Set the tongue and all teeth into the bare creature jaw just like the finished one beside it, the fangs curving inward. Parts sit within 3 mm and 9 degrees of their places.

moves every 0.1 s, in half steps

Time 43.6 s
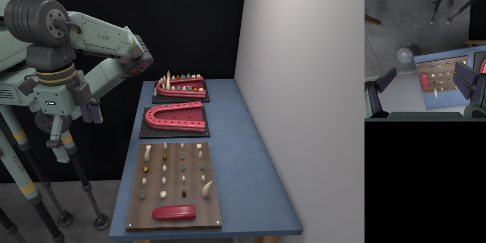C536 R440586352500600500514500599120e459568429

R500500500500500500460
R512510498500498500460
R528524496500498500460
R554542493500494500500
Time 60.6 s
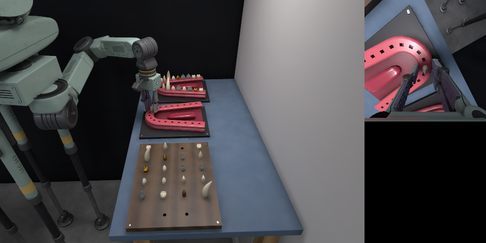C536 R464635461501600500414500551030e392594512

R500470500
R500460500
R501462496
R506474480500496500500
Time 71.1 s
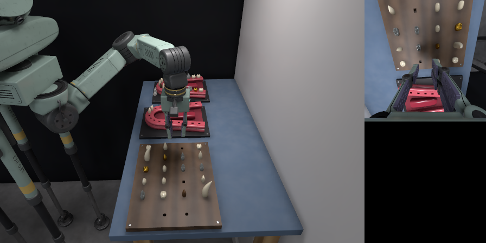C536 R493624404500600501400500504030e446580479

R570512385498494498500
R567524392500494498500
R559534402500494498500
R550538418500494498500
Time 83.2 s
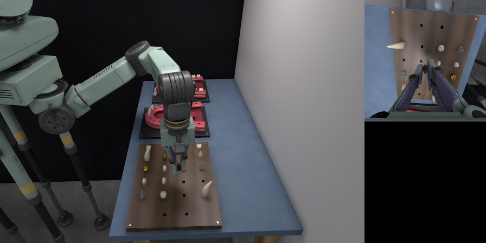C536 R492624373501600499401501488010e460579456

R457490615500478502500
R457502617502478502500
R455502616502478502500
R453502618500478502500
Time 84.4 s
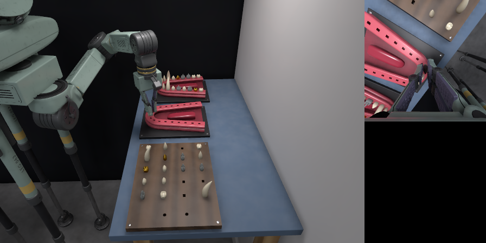C536 R466623442501600499416500446010e409588507

R486512540500492502500
R494508520
R497504507
hold
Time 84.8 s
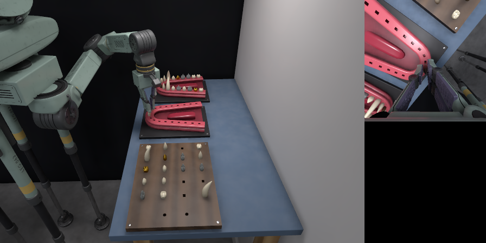C536 R464625447500600500418500443010e404590509

hold
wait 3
R500514500
R498526502
R498532502e489506504
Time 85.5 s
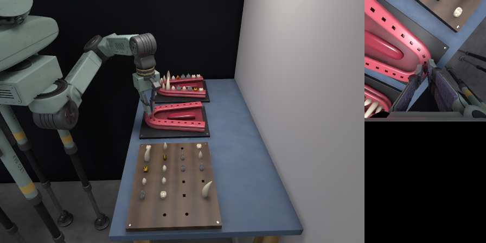C536 R464628447500600500418500443010e404592510

R500528500e484492501
R500522498e485484497
R500518500e487486497
Re492494500
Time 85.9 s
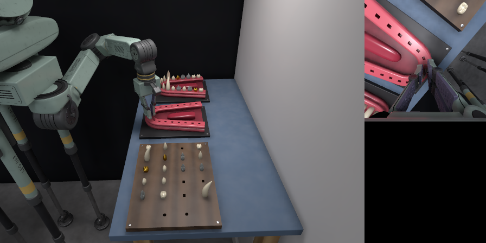C536 R464633447500600500418500443010e401589509

R500504500
hold
hold
R500506500
R500512500
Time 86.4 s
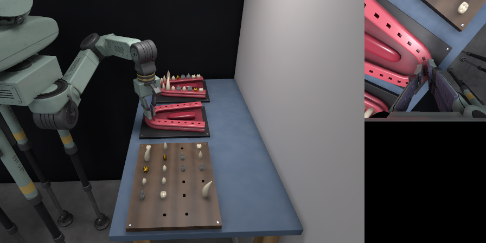C536 R464633447500600500418500443010e401589510

R500512500
R500508500500500500520
hold
hold
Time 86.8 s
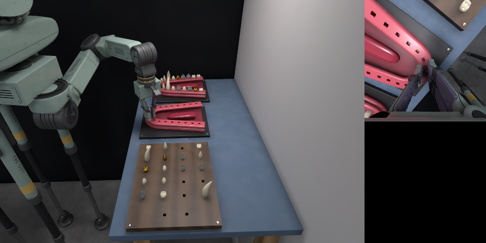C536 R464635447500600500418500443014e401590510

hold
hold
hold
R500498500
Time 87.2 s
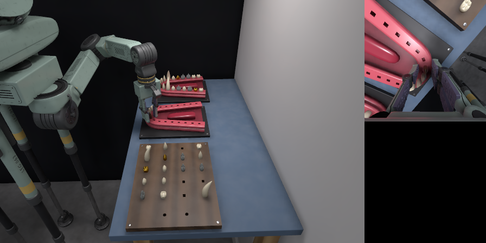C536 R464635447500600500418500443030e401590510

R500490500
R500480500
R500466500
R502454498
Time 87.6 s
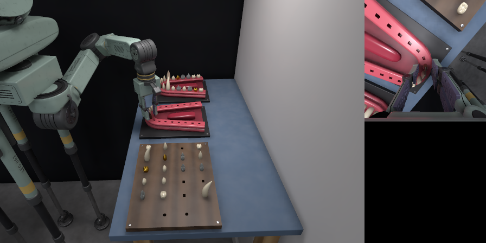C536 R464631447500600500418500443030e401589509

R507458482500506500500
R512470461500512500500
R523486432502522500500
R532494410502530500500
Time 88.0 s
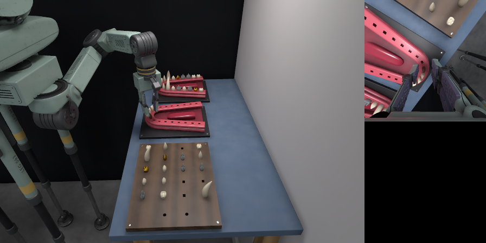C536 R467625440500600500414500450030e408584506

R537500392500536500500
R538500390498536500500
R538500388498538500500
R538500388500538498500
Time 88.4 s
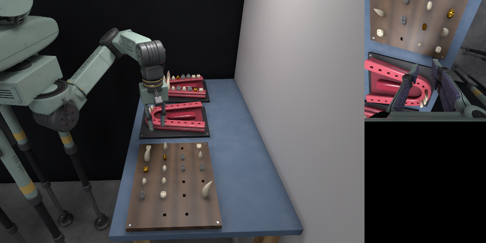C536 R474624417499600500403499474030e430580494

R534502401500532498500
R529502414498528498500e573508440
R520512441498520500500e561530459
R513524463500512498500e544534475
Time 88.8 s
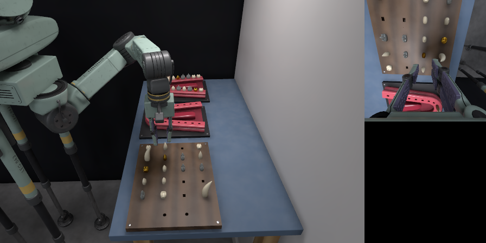C536 R480625399499600500400500494030e446581481

R507534482500506498500
R501534496
R500530502
R500520502
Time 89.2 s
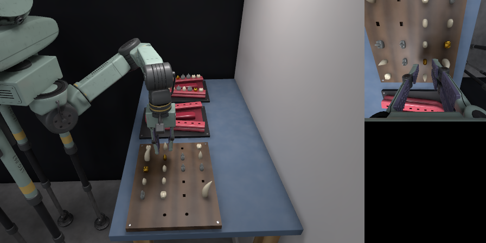C536 R481632397500600500400500497030e449586480

R500510500
hold
hold
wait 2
R500516500
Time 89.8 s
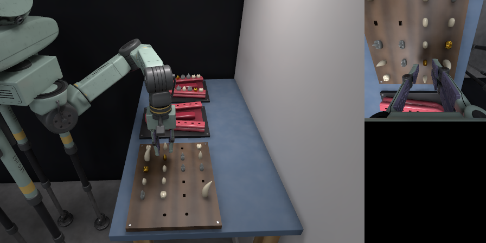C536 R481633397500600500400500497030e449586480

R500534500
R500540500
R500532500
R500524500
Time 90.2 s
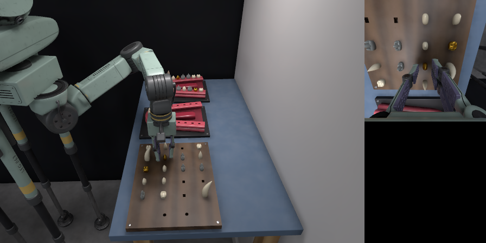C536 R481640397500600500400500497030e450589481

R500514500500500500470
R500506500
hold
hold
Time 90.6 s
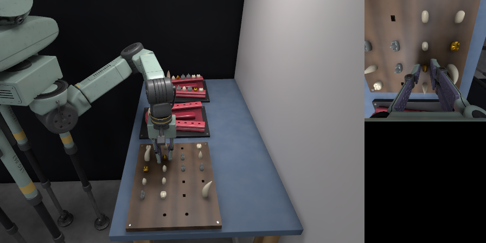C536 R481642397500600500400500497019e450590481

hold
hold
hold
hold
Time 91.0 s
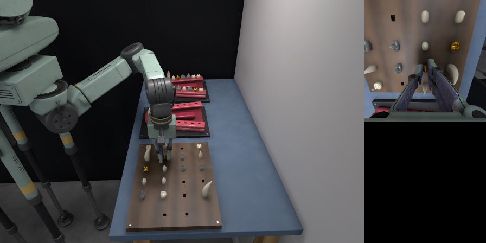C536 R481642397500600500400500497011e450590481

R500498500
R500488500
R500474500
R500454500
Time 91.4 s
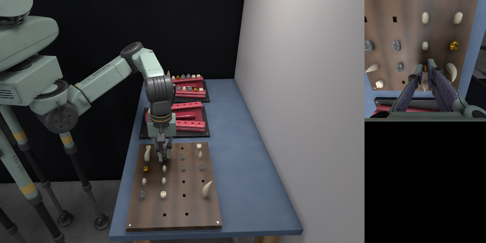C536 R481639397501600500400501497011e450589481

R500438502
R502430518500510502500
R502432538500522502500
R504446567500538500500
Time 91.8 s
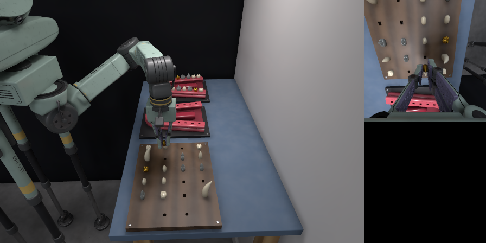C536 R481626401500600500400500504011e447585482

R504462589500550500500
R504482605500558500500e445516558
R504494609502562500500e429500560
R504500609502562500500e426498554
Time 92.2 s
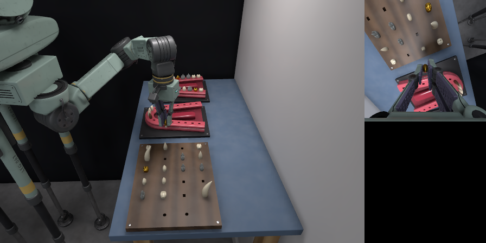C536 R482621421500600499409501542011e436588494

R504502609502564502500e426500548
R505502611502564502500e425498542
R505500613502566500500e426496536
R505500613502564500500e429496531
